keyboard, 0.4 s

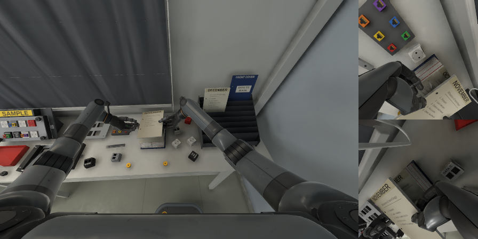R -114 592 467, -98 5 -21, 4 100 7, 0, tips 17 38 123, 24 55 124, 6 53 124, -13 52 120. L -282 601 468, 100 7 5, 7 -100 0, 15, tips 17 -31 124, 25 -63 125, 6 -62 125, -14 -62 121. Base. Head 0 50. Camera 722, 0 77 64, 100 0 0

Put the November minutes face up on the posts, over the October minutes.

R> f8 s2 i1 j1
